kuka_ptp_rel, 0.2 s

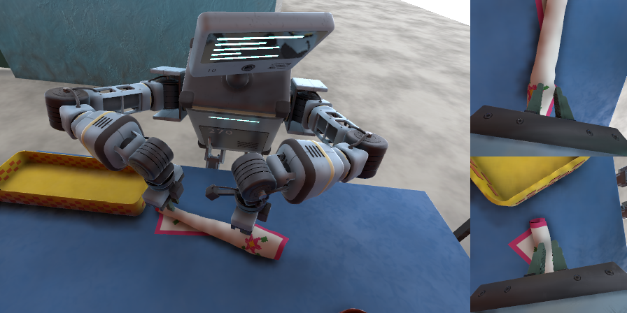R joints 139 36 -99 104 -66 89 -8, 464 -139 47, -20 6 -98, -94 27 21, 14. L joints 134 18 -89 82 107 -102 -41, 524 73 75, -16 4 -99, -95 28 16, 22. Torso joints 309. Base. Camera 887 40 608, -76 -3 -65, -9 99 6

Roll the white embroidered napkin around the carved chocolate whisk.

R: PTP_REL {A1 -0.39, A2 0.14, A3 -0.18, A4 0.61, A5 -0.45, A6 -0.50, A7 0.35}
L: PTP_REL {A1 -0.82, A2 0.42, A3 -0.19, A4 1.08, A5 -0.62, A6 0.72, A7 0.47}
